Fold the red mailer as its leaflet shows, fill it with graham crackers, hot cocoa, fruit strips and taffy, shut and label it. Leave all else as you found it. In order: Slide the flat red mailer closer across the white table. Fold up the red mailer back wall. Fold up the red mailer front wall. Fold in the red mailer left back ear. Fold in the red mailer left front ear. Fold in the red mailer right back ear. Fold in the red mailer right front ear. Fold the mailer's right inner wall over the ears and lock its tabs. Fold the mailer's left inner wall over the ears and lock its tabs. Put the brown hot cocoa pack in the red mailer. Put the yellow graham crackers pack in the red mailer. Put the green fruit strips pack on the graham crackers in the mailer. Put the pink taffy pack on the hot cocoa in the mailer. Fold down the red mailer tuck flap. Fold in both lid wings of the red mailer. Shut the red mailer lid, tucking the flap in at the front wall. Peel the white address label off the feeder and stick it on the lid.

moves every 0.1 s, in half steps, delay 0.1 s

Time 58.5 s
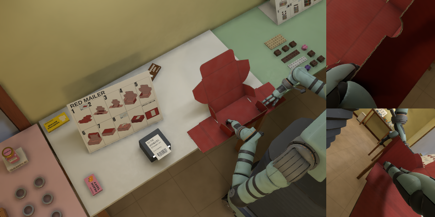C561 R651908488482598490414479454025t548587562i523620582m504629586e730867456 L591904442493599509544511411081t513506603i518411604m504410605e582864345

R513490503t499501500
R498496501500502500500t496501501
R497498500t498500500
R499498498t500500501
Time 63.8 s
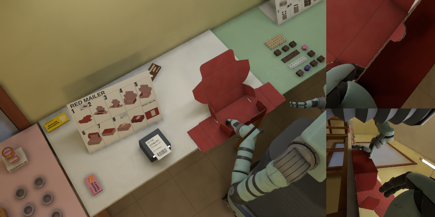C561 R675903479425549544434438457070t513498605i518581605m504582605e746860412 L591903442497600503545504411081t513506603i518411604m503410605e582864348

R486578512513516515500t500509500i500495500m500498500e438534523
R475546526508512509500t500501500i500499500m500498500e452528533
R469520541502508506500t500501500i500497500m500495500
R466500547500504503500m500495500
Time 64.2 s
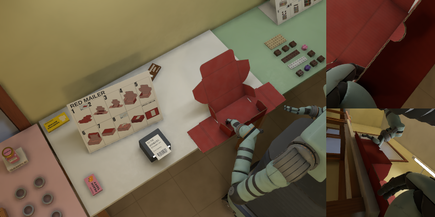C561 R671917483425536555437434458059t513505605i517575605m504578605e734867417 L591903442497600503545504411081t513506603i518411604m503410605e582864348

R471480540497502503500t500513499i500492500m500497500
R479458528495500504500t500500499i500499500
R483440514491496505500t500498500 Lm500512502
R483426501485492507500 Lm500512501
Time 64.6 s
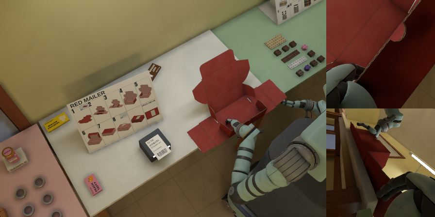C561 R666911491424535554439431460051t513509604i517571606m504574605e730869423 L591903442497600503545504411081t513506603i518411604m503411605e582864348

R476420494481486508500i500502500m499500500
R470422492476482509500t500499500e534490513
R461430491475480508500
R451436488475478508500e508500525
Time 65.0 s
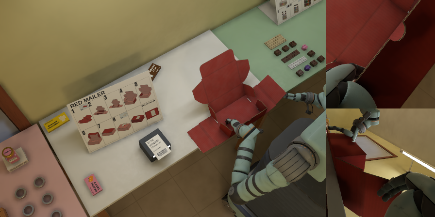C561 R660895489417539540447422466056t513505605i518574606m503573605e737867422 L591904442497600503545504411081t513506603i518411604m503410605e582864348

R443442488478478508500
R436450486480478507500
R433460488483480504500
R433468488487482503500 Lm500512503
